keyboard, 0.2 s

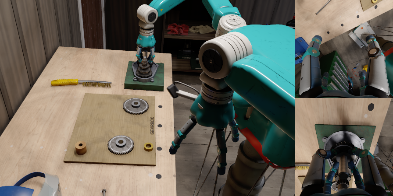R 21 660 1196, 1 100 0, 69 0 -72, 33, tips 0 -23 123, 23 0 123, 0 23 123, -23 0 123. L 145 446 448, 0 100 0, -29 0 96, 126, tips 0 73 123, 73 0 123, 0 -73 123, -73 0 123. Camera 1628, 3 59 80, 100 -5 0

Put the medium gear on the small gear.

R> r20 w1 z5 thumb 0 -1 0 index 3 0 0 middle 0 2 0 ring -3 0 0
